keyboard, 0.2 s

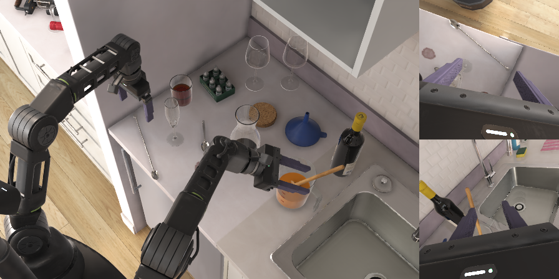R 249 1278 708, 88 48 -4, -12 13 -99, 55. L -236 1342 1006, 0 100 0, -73 0 69, 110. Camera 1527, 0 84 55, 100 1 0

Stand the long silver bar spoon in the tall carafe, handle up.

R> r1 L> f1
